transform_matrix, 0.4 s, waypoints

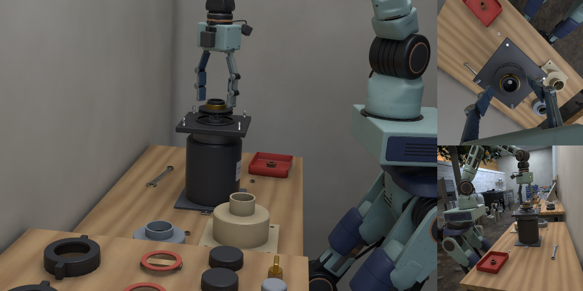R 460 -57 277, 0 0 -100, -73 69 0, 89. Camera 507 1360 571, -4 -96 -28, -100 3 4
matrix: -0.686 -0.728 0.004 0.460 -0.728 0.686 0.003 -0.057 -0.005 -0.001 -1.000 0.277; gripper: 0.089

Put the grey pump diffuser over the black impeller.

matrix: -0.525 -0.851 0.005 0.478 -0.851 0.525 0.003 -0.027 -0.006 -0.003 -1.000 0.312; gripper: 0.078
